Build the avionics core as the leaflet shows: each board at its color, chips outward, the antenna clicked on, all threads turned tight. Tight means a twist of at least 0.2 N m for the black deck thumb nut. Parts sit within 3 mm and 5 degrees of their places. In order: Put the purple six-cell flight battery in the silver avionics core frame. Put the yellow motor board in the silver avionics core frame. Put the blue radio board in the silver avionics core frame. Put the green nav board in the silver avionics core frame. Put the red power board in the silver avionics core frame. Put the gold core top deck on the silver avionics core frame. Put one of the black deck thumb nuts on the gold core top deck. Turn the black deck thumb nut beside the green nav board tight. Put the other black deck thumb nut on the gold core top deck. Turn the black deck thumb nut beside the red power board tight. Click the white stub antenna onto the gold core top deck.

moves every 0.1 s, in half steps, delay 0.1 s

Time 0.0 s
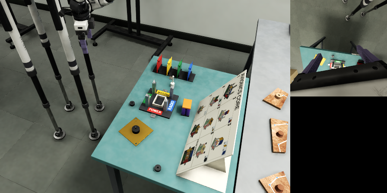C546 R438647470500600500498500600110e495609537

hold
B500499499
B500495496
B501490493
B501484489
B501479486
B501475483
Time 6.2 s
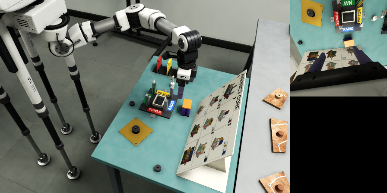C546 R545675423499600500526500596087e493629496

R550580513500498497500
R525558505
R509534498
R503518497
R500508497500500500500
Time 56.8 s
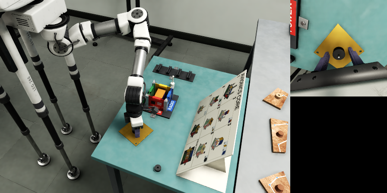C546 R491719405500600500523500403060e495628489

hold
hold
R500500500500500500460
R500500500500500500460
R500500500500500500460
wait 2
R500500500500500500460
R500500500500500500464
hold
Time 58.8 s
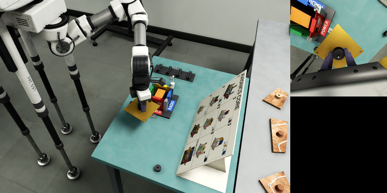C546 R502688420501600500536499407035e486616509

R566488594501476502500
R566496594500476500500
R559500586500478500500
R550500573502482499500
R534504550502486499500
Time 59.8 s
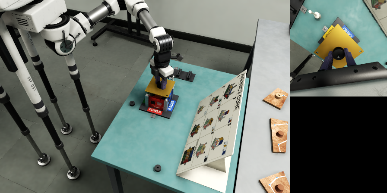C546 R520690448500600500556500417035e476618526

R500500500
hold
hold
R500500500
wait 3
R497500500
R497502500
R498504501
R500506500
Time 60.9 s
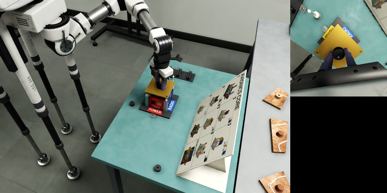C546 R520690448500600500556500417035e476619526

R500506500
R500506500
R500506500
R499506498
R499506498
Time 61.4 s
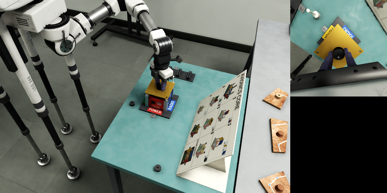C546 R520692448500600500556500417035e477620526

R500506500
hold
hold
hold
R500508500
R500516500
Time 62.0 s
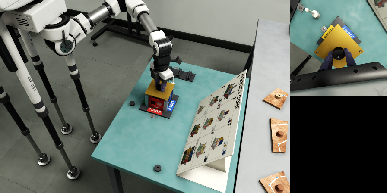C546 R520693448500600500556500417035e477620526

R500516500
R500512500
hold
hold
R500502500500498500515
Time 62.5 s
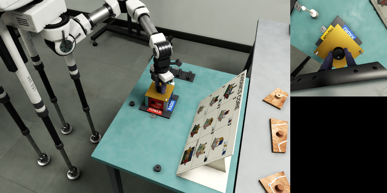C546 R520697448500600500556500417035e477622526

hold
hold
hold
hold
hold
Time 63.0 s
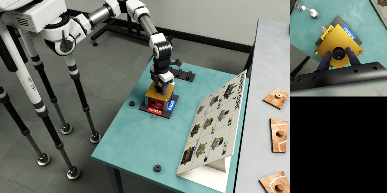C546 R520697448500600500557500418050e477622526

R500498500
R500488500
R500472500
R498452501
R497440500500502500500
R490452498500510500500
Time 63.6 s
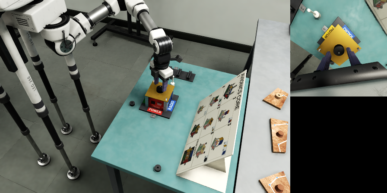C546 R519688448500600500557500418050e476617526

R479472500500522500500
R456490498500546500500e489506517
R435500497500568500500e486514524
R417516494500584500500e488522526
R408534493501592502500
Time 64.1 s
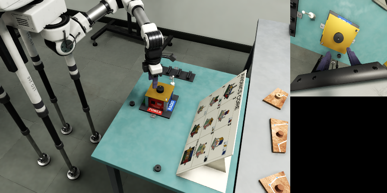C546 R506685447501600500512500401050e473618530

R408560493501594502500
R415580495498588501500
R432590497498570501500
R452588496500548500500
R473570496500526500500
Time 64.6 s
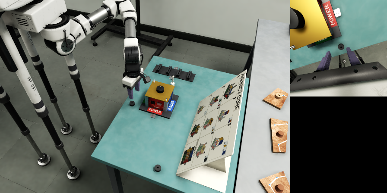C546 R486705445501600500445500416050e474630533

R490548501
R498528501
R500514500
R500506500
hold
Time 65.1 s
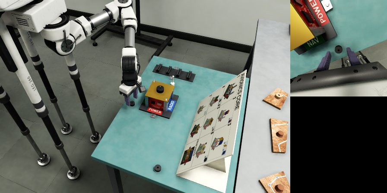C546 R485713445501600500442500418050e475633532

hold
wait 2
R500512500
R500524500
R500526500
R502520499
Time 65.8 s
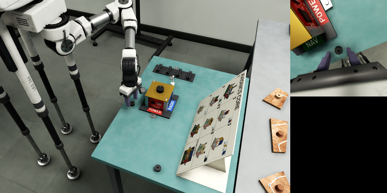C546 R485716445501600500442500418050e475635532

R500514500
R500508500
hold
hold
hold
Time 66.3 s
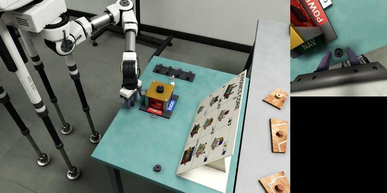C546 R485719445501600500442500418050e476637532

R500500500500500500460
R500500500500500500460
R500500500500500500460
R500500500500500500460
R500500500500500500471
hold
R500492500
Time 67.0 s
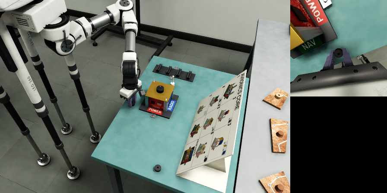C546 R485719445501600500442500418026e476637532

R500480500
R505456503500496500500
R512430508500486500500
R529410520501468502500e476456518
R555402535501442502500e467454525
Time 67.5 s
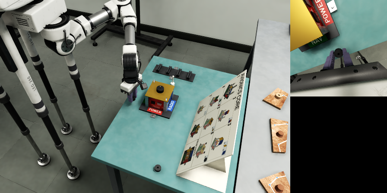C546 R488705447501600500452500412026e472629534

R577408548500420500500e462456526
R589422556500406500500
R587446555500408500500
R577472548500420500500
R555494535500442500500
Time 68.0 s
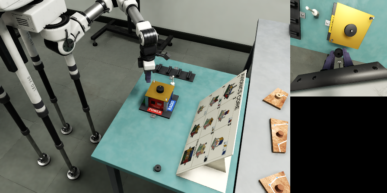C546 R509687460500600500526500404026e465620539

R531508521502466499500
R513514510502484499500
R504514502
R502512499
R500508500
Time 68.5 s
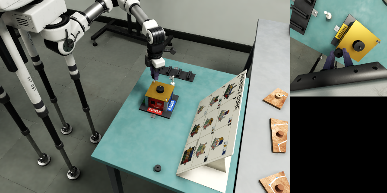C546 R513690463500600500542500409026e465620539

hold
hold
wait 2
R500502500499500498500
hold
R499504498499500498500
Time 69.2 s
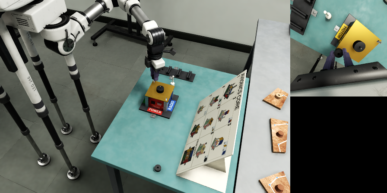C546 R513691463501600500542499409026e465620539

R499506498
R500506500
R500506500
R500506500
R500508500
